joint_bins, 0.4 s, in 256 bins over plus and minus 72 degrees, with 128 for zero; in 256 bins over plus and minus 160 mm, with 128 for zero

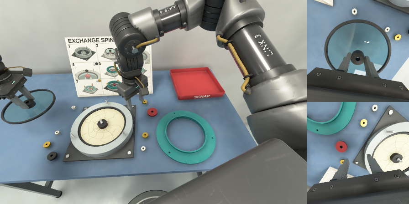R joints 114 14 -110 106 -70 18 -22, 491 -102 110, 0 0 -100, -40 92 0, 54. L joints 109 18 -129 50 -76 35 15, 670 323 113, 0 0 -100, -96 28 0, 40. Torso joints 652. Base. Camera 124 -30 526, 62 -26 -74, -39 -92 0

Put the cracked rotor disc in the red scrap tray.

126 104 133 108 126 133 134 125 128 128 128 128 128 128 128 69 128 128 128 128
